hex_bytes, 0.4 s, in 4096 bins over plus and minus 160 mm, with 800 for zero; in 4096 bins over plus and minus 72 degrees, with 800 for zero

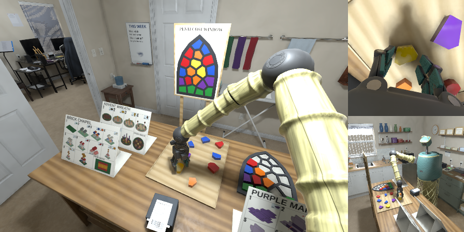R 37 712 552, 0 100 0, 93 0 38, 64. Base. Head 0 33. Camera 1627, 0 55 83, 100 0 0

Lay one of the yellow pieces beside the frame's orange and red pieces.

80080584F8008008006CD800800800800800
